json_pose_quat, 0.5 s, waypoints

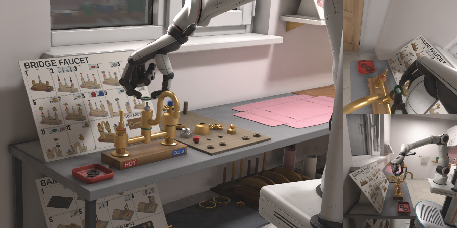R 543 352 175, -9 4 -100, 45 89 -1, 12, tips 24 42 155, 25 88 157, 9 62 94, -14 59 84, -30 58 77. Base. Camera -927 921 559, 88 -39 -26, -39 -92 4
{"arm": {"position": [0.543, 0.352, 0.175], "rotation": [0.048, -0.233, -0.971, -0.009], "gripper": 0.012, "thumb": [0.024, 0.042, 0.155], "index": [0.025, 0.088, 0.157], "middle": [0.009, 0.062, 0.094], "ring": [-0.014, 0.059, 0.084], "little": [-0.030, 0.058, 0.077]}, "base": [0.000, 0.000, 0.000]}

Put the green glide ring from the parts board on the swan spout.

{"arm": {"position": [0.545, 0.351, 0.171], "rotation": [0.048, -0.234, -0.971, -0.011], "gripper": 0.000, "thumb": [0.025, 0.045, 0.153], "index": [0.025, 0.086, 0.155], "middle": [0.009, 0.062, 0.096], "ring": [-0.014, 0.059, 0.085], "little": [-0.030, 0.057, 0.078]}}
